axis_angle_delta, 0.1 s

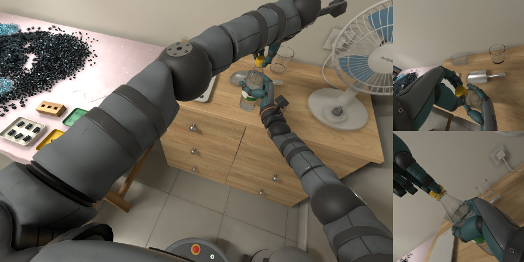R 671 42 116, 40 91 -8, 91 -39 14, 27, tips 16 31 122, 21 84 126, 5 62 125, -12 72 122, -27 80 109. L 657 11 219, 12 -6 -99, -82 -57 -7, 25, tips 15 -28 124, 24 -67 125, 6 -68 125, -10 -40 63, -21 -39 57. Camera 125 24 561, 53 20 -82, 34 -94 0

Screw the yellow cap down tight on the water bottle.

right position: 0.0 0.0 0.0; rotation: -0.78 0.58 0.22 0.1; gripper: 1.2; thumb: 0.1 1.3 -0.3; index: 0.0 -0.3 0.0; middle: 0.0 -0.9 -0.3; ring: 0.0 0.1 0.0; little: 0.0 -0.1 0.0
left position: -0.1 0.1 -0.1; rotation: -0.02 0.00 -1.00 11.1; gripper: 1.0; thumb: 0.2 -1.6 -0.4; index: -0.1 0.9 -0.2; middle: 0.0 0.9 -0.3; ring: 0.0 0.0 -0.3; little: 0.0 0.0 -0.2
